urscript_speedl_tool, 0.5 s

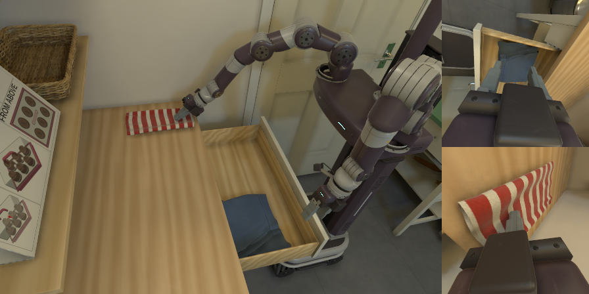R -137 898 1045, -75 64 -17, -63 -76 -14, 0. L 359 814 506, -29 95 -11, -89 -31 -32, 59. Base. Camera 1755, 5 72 69, 100 -7 0

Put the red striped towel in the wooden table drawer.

speedl(in_tool([0.018, -0.022, -0.026, 0.00, -0.04, 0.04]), a=5) # right
rq_move(255) # right
speedl(in_tool([0.000, 0.000, 0.000, 0.00, 0.00, 0.00]), a=5) # left
rq_move(96) # left
set_base([0.000, 0.000, 0.000])
